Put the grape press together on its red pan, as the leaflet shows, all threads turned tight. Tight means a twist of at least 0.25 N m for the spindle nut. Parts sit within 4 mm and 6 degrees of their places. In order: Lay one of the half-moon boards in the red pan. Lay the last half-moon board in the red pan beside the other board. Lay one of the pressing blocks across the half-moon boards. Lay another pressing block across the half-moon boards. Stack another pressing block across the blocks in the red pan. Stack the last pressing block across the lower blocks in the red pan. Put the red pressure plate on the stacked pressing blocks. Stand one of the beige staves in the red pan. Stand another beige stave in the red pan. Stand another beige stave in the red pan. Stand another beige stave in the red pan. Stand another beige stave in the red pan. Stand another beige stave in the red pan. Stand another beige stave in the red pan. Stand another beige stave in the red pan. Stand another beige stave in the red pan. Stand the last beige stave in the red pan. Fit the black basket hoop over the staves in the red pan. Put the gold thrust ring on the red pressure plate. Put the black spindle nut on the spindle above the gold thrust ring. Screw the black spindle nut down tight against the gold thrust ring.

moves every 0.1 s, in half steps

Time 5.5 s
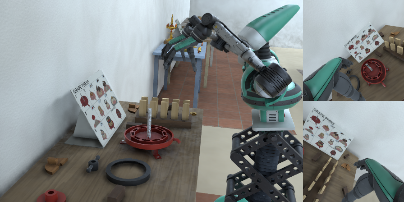C518 R537589698500600500404500526096t515488623i521606624m504606625r487607622l472604602e609572755 L538577590501600499597499474096t515512623i521394624m504394625r487393622l472396602e612571530

hold
B501503499
B502511496
B504521493
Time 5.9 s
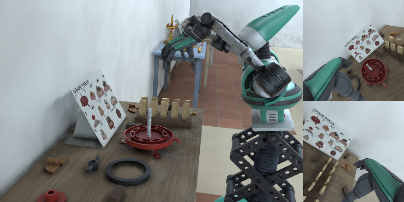C518 R536589698500600499404500527096t515488623i521606624m504606625r487607622l472604602e609572754 L537577589500600499596499473096t515512623i521394624m504394625r487393622l472396602e611571529

B506532489
B508541486
B509549483
B511555481
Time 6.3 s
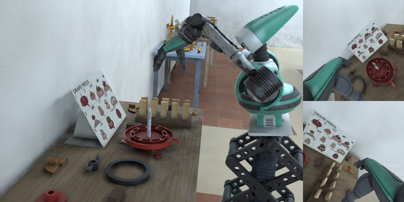C518 R530589685500600500405500531096t515488623i521606624m504606625r487607622l472604602e606572740 L526577576500600499595499469096t515512623i521394624m504394625r487393622l472396602e599571516

B512560479
B512562479
B512562479
B512560479
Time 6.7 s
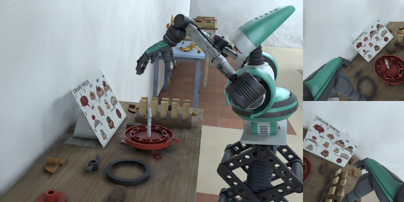C518 R522589671500600500407500536096t515488623i521606624m504606625r487607622l472604602e600572720 L511578563500600499593499464096t515512623i521394624m504394625r487393622l472396602e579571496

B511556480
R501500504 L501498504 B510550483
B509542486
B506533489
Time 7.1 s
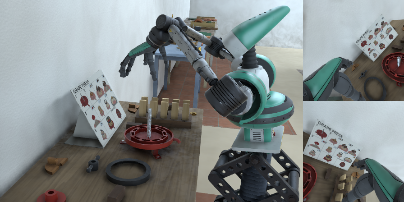C518 R512589657500600500409500542096t515488623i521606624m504606625r487607622l472604602e594572703 L496578549501600499591499459096t515512623i521394624m504394625r487393622l472396602e561571481

B504523492
B502513495
hold
hold
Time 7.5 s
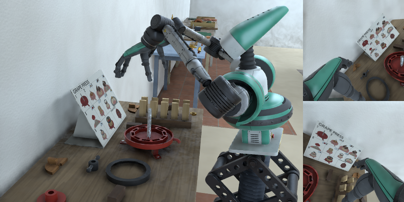C518 R510589654500600500410500543096t515488623i521606624m504606625r487607622l472604602e592572698 L493578547501600499591499458096t515512623i521394624m504394625r487393622l472396602e556571476

hold
hold
hold
hold
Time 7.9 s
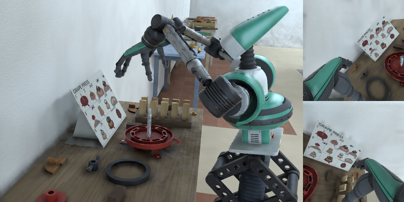C518 R511589655500600500410500543096t515488623i521606624m504606625r487607622l472604602e592572698 L493577547500600499591499458096t515512623i521394624m504394625r487393622l472396602e556571476

R501500497498500501500
R502504493494498500500
R501508485487496500500e506502504
R500510477481496500500e508500505
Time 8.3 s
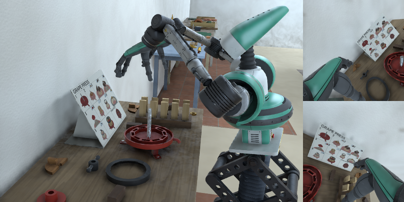C518 R511591652500600493409503541096t515488623i521606624m504606625r487607622l472604602e592572699 L493577548500600499591499458096t515512623i521394624m504394625r487393622l472396602e556571476

R503510467474496499500e511500507
R506512457468494499500e510508509
R508512450461494497500e512508509
R510508445453494498500e517508511
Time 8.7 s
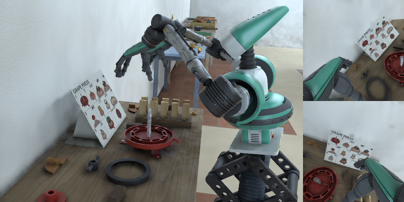C518 R512593642502595469407514535096t515488623i521606624m504606625r487607622l472604602e594573701 L493577548500600499591499458096t515512623i521394624m504394625r487393622l472396602e556571476

R514502438445496496500e516512515
R516492433438500493500e519512517
R517480430430504489500e523510517
R517466434423508487500e525510516
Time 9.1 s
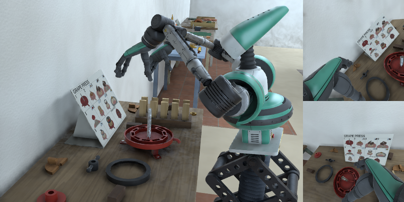C518 R515590626506570429409533525096t515488623i521606624m504606625r487607622l472604602e598575703 L493577548500600499591499458096t515512623i521394624m504394625r487393622l472396602e556571476

R517450441416510486500e525516516
R511434454408516482500e530514517
R504422471402522476500e535518519
R494410494398528471500e534518517
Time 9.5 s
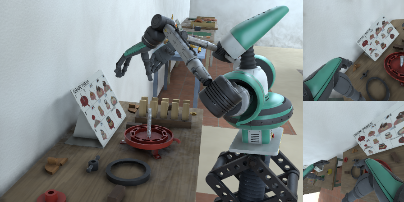C518 R517573616499510401418556506096t515488623i521606624m504606625r487607622l472604602e605578707 L493577548500600499591499458096t515512623i521394624m504394625r487393622l472396602e556571476

R480410522396532465500e536518517
R469412549395534462500e535516515
R467430556398532458500e527516511
R473456537412524457500e515506505
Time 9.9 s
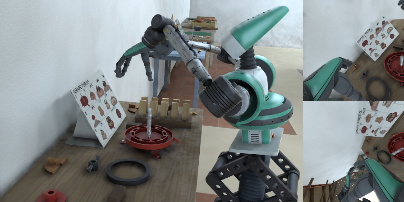C518 R509554626470445422434571475096t515488623i521606624m504606625r487607622l472604602e611581710 L493577548500600499591499458096t515512623i521394624m504394625r487393622l472396602e556571476

R481474507429512457500e500498500
R484492485440506458500e488492496
R482510481445506454500e483492493
R475508501446512449500
